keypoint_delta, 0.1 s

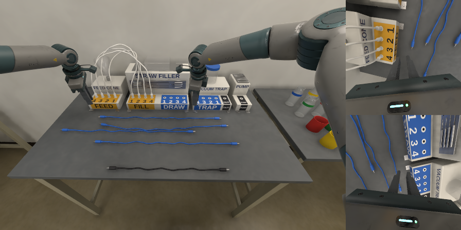R 122 458 591, 7 98 18, 33 -19 92, 22. L -449 459 599, -8 98 16, 27 18 -95, 22. Base. Camera 570, 0 69 73, 100 0 0

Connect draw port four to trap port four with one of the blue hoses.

R527510503560491469546498473 L551514500438489476450494479 B500500500
